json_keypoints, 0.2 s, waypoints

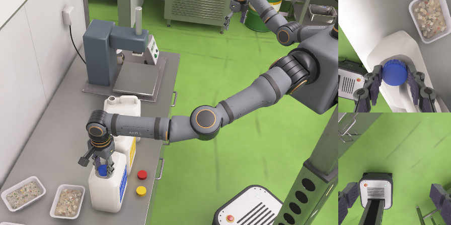R 643 -215 344, 0 0 -100, 0 -100 0, 106. L 352 735 236, 0 0 -100, 94 34 0, 39. Camera -346 1098 1269, 53 -49 -70, -63 -77 6
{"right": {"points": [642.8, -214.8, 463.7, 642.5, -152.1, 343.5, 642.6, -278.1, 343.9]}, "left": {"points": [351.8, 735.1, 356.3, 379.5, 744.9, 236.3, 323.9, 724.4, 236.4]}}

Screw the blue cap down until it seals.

{"right": {"points": [642.1, -215.3, 463.9, 642.0, -152.5, 343.8, 642.0, -278.5, 344.1]}, "left": {"points": [350.6, 734.0, 356.6, 378.0, 731.4, 236.6, 323.8, 736.9, 236.5]}}
